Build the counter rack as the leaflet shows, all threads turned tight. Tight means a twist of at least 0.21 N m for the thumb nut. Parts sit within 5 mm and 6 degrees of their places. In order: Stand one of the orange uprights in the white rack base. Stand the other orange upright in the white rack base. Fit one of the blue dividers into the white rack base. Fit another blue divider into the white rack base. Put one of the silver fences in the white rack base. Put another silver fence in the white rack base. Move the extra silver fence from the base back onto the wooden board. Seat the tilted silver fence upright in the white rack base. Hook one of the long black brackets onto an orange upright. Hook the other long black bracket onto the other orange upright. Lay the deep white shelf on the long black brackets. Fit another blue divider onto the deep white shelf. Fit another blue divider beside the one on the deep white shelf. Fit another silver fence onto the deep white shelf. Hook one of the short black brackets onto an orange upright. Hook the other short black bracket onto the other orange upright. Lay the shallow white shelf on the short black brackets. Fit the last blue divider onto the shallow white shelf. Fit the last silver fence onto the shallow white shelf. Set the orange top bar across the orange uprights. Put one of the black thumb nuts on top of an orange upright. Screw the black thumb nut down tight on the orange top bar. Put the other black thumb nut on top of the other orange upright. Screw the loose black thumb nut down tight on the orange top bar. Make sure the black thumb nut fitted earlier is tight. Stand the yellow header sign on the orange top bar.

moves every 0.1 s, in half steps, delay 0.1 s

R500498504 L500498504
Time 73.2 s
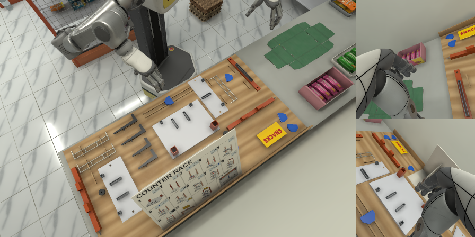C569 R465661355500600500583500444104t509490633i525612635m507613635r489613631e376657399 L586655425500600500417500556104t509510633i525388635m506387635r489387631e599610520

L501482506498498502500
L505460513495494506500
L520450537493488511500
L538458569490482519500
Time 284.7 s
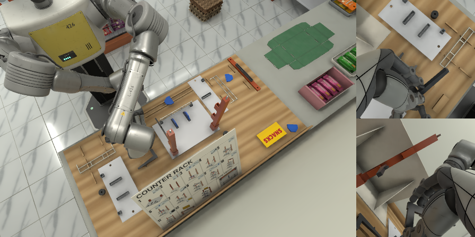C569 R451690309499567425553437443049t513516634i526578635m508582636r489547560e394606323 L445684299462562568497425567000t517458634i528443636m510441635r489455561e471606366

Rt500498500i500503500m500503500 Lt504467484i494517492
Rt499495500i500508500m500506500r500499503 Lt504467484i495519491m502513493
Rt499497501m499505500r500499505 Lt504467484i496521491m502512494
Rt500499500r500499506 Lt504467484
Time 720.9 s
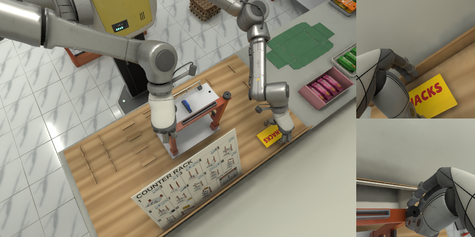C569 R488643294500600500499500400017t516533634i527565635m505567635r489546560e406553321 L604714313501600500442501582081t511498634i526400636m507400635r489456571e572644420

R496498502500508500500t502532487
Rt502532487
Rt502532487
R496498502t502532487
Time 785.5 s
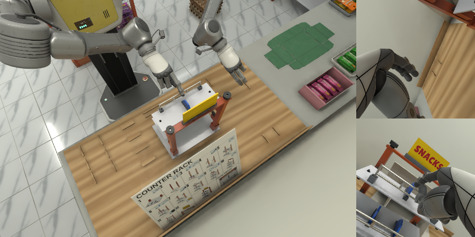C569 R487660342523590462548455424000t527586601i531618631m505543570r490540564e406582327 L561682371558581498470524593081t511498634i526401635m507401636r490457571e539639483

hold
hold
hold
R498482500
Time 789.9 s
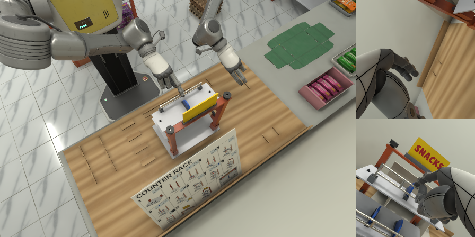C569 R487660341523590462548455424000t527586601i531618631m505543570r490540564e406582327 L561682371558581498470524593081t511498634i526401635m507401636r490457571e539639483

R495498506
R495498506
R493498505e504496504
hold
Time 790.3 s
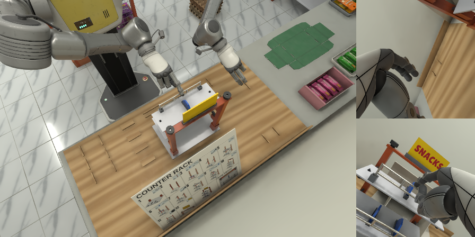C569 R487660342523590462548455424000t527586601i531618631m505543570r490540564e406582327 L561682371558581498470524593081t511498634i526401635m507401636r490457571e539639483

hold
hold
R498498500
R500498498
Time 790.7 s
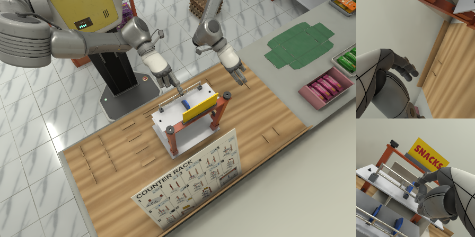C569 R486660343523589462548455424000t527586601i531618631m505543570r490540564e407582328 L561682371558581498470524593081t511498634i526401635m507401636r490457571e539639483

hold
R498496498
R498496498
R498494498
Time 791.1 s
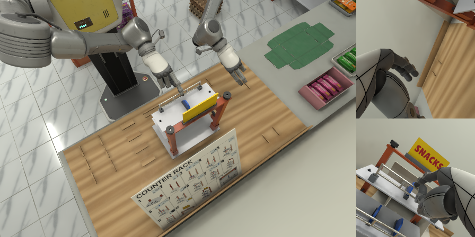C569 R487660342523590462548455424000t527586601i531618631m505543570r490540564e407582328 L561682371558581498470524593081t511498634i526401635m507401636r490457571e539639483

R496480500
R493468507
R479478528e501482510
R468498547
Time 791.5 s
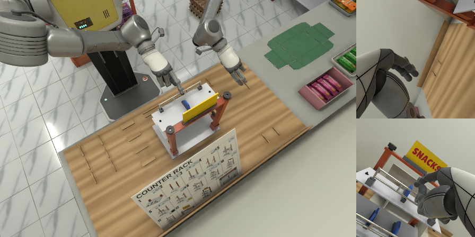C569 R487656342523590462548456424000t527586601i531618631m505543570r490540564e405580328 L561682371558581498470524593081t511498634i526401635m507401636r490457571e539639483

R468524549
R473548541
R478562532e533546508
R481566526e533546510
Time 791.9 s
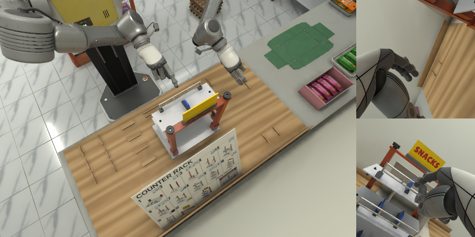C569 R482659351524589462548455424000t527586601i531618631m505543570r490540564e409582330 L561682371558581498470524593081t511498634i526401635m507401636r490457571e539639483

R484568520e529550507
R488568515e527554509
R493566507e523552509
R496562502
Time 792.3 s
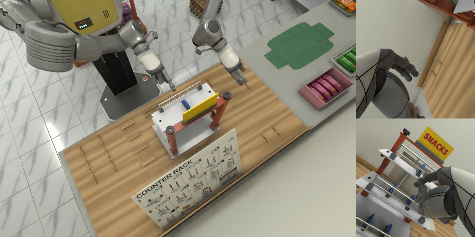C569 R478674355523589462548455424000t527586601i531618631m505543570r490540564e416593332 L561682371558581498470524593081t511498634i526401635m507401636r490457571e539639483

R500546496
R503530492
R503514494
hold
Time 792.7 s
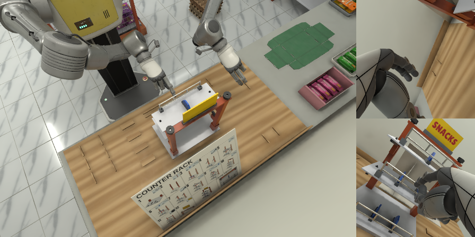C569 R479686355523589462548455424000t527586601i531618631m505543570r490540564e418601332 L561682371558581498470524593081t511498634i526401635m507401636r490457571e539639483

hold
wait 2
R498498498
R501498494
R501498494
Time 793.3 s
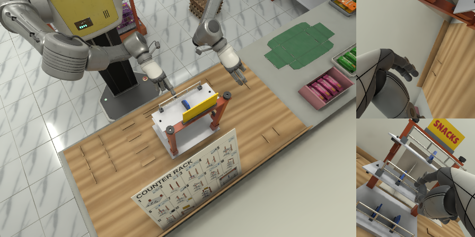C569 R479686355523590462548455424000t527586601i531618631m505543570r490540564e418601332 L561682371558581498470524593081t511498634i526401635m507401636r490457571e539639483

R500498496
R500498496
R500498496
R498498496
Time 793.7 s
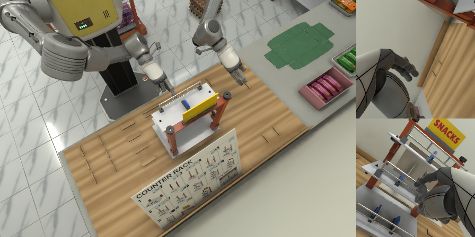C569 R480687353523590462548455424000t527586601i531618631m505543570r490540564e418601332 L561682371558581498470524593081t511498634i526401635m507401636r490457571e539639483

R498498496
R500498496
R500498496
R500498498
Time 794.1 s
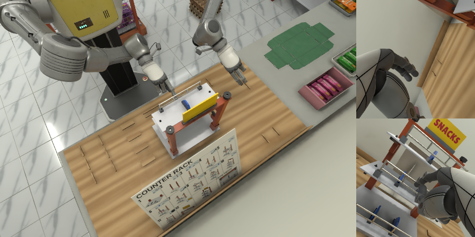C569 R480687352523590462548455424000t527586601i531618631m505543570r490540564e417601331 L561682371558581498470524593081t511498634i526401635m507401636r490457571e539639483

R498498498e502496502
R498498498e502496502
R498498500e502498502
R496498504
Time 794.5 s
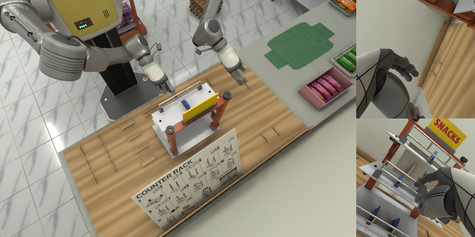C569 R481686352523590462548455424000t527586601i531618631m505543570r490540564e418600331 L561682371558581498470524593081t511498634i526401635m507401636r490457571e539639483

R493494505
R496480504
R500468496
R510474479
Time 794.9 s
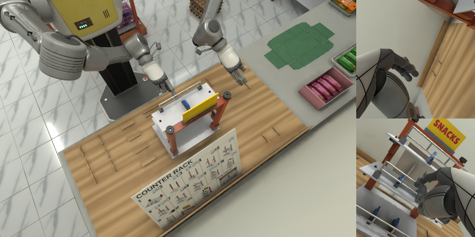C569 R481685352523590462548455424000t527586601i531618631m505543570r490540564e417599332 L561682371558581498470524593081t511498634i526401635m507401636r490457571e539639483

R518490466e489486493
R515508472
R508520487
R500516500
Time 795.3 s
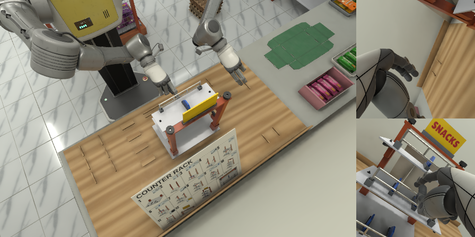C569 R484683347523590462548456424000t527586601i531618631m505543570r490540564e415597330 L561682371558581498470524593081t511498634i526401635m507401636r490457571e539639483

R496504504
R493498505
R493498505
R493500505
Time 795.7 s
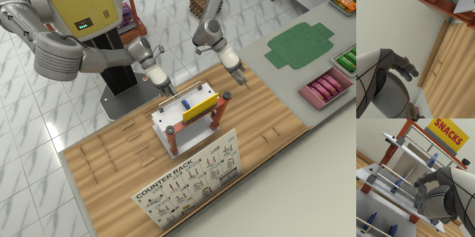C569 R484685347523590462548455424000t527586601i531618631m505543570r490540564e416599330 L561682371558581498470524593081t511498634i526401635m507401636r490457571e539639483

R493500505
R493498505
hold
R495498506
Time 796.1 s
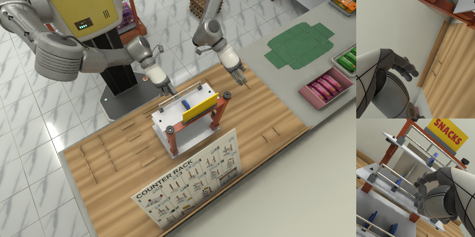C569 R483685348523589462548455424000t527586601i531618631m505543570r490540564e416599330 L561682371558581498470524593081t511498634i526401635m507401636r490457571e539639483

R495498506
hold
R496498502
hold
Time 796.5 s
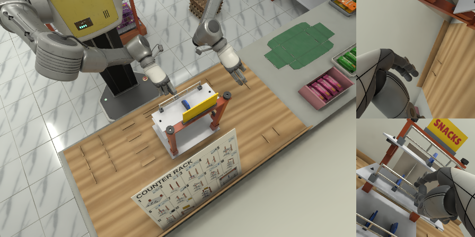C569 R483685349523590462548455424000t527586601i531618631m505543570r490540564e416599330 L561682371558581498470524593081t511498634i526401635m507401636r490457571e539639483

hold
hold
hold
R498498500
R498498498
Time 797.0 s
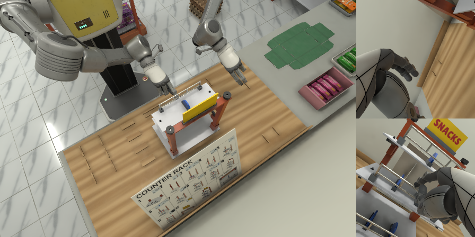C569 R483685349523590462548455424000t527586601i531618631m505543570r490540564e416599330 L561682371558581498470524593081t511498634i526401635m507401636r490457571e539639483

R500496498
R500496498
R498496498
R498494498
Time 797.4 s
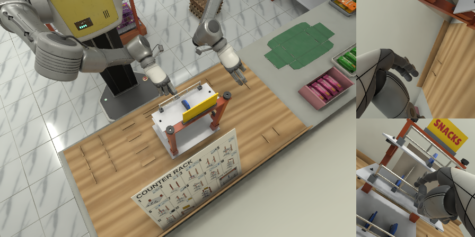C569 R483685348523590462548455424000t527586601i531618631m505543570r490540564e416599330 L561682371558581498470524593081t511498634i526401635m507401636r490457571e539639483

R498482498
R496470502e496478502
R483470522e501478506
R469476543e507486509
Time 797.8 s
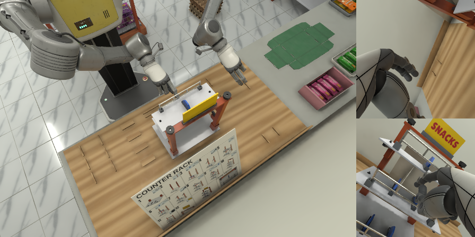C569 R483681348523590462548455424000t527586601i531618631m505543570r490540564e415596330 L561682371558581498470524593081t511498634i526401635m507401636r490457571e539639483

R460476550e509490511
R456472547e507488511
R455468543e505484511
R455464539e501482506
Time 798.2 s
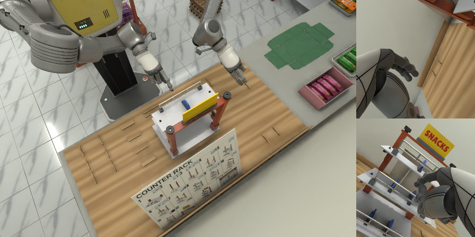C569 R476676357524590462548455424000t527586601i531618631m505543570r490540564e416593332 L561682371558581498470524593081t511498634i526401635m507401636r490457571e539639483

R458464533e500482504
R462466530e500484504
R471474523e501486506
R480482516
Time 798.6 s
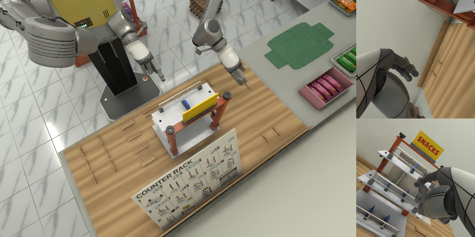C569 R468669365524590462548455424000t527586601i531618631m505543570r490540564e416590334 L561682371558581498470524593081t511498634i526401635m507401636r490457571e539639483

R489490509
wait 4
R496500502
hold
hold
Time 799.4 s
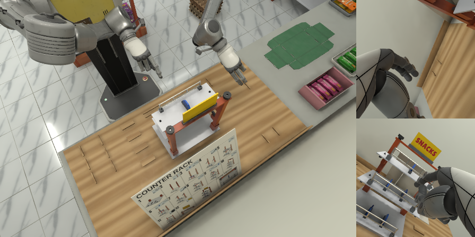C569 R466667367523590462548455424000t527586601i531618631m505543570r490540564e417588334 L561682371558581498470524593081t511498634i526401635m507401636r490457571e539639483

hold
R504510496
R511522489
R520536482
R527546477
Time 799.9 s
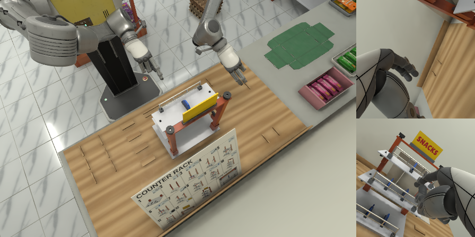C569 R467669366523590462548455424000t527586601i531618631m505543570r490540564e417590334 L561682371558581498470524593081t511498634i526401635m507401636r490457571e539639483

R531552473e506530497
R531552471e508530501
R529544473e504528496
R523536476e502524496
